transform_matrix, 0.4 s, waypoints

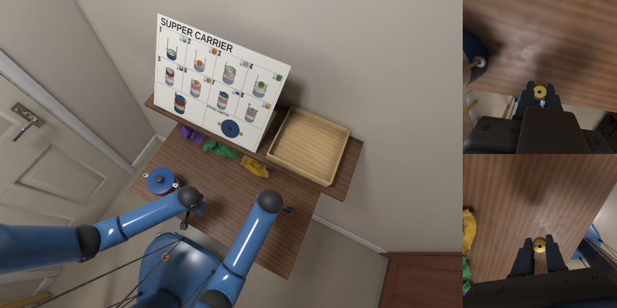R 472 -232 147, 0 0 -100, -86 -50 0, 23. L 381 9 64, 0 0 -100, 0 -100 0, 22. Base. Camera 293 -184 1037, 36 17 -92, 47 -88 2
right matrix: 0.502 -0.865 -0.003 0.472 -0.865 -0.502 -0.003 -0.232 0.001 0.004 -1.000 0.147; gripper: 0.023
left matrix: 1.000 0.001 0.003 0.381 0.001 -1.000 0.003 0.009 0.003 -0.003 -1.000 0.064; gripper: 0.022
base: 0.000 0.000 0.000

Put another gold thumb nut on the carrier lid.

right matrix: 0.502 -0.865 -0.004 0.472 -0.865 -0.502 -0.003 -0.233 0.001 0.005 -1.000 0.148; gripper: 0.017
left matrix: 0.962 0.254 0.102 0.393 0.255 -0.967 0.002 0.032 0.099 0.024 -0.995 0.180; gripper: 0.016
